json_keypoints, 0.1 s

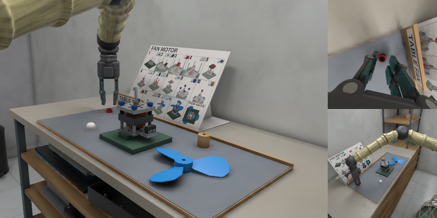R 900 114 63, 0 0 -100, 62 -78 0, 30. Camera 52 -647 326, 83 50 -26, 52 -85 3
{"arm": {"points": [900.3, 114.0, 183.0, 884.4, 133.2, 63.0, 915.6, 94.1, 63.0]}}

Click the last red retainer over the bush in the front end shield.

{"arm": {"points": [900.2, 114.7, 176.7, 884.3, 134.0, 56.7, 915.5, 94.8, 56.8]}}
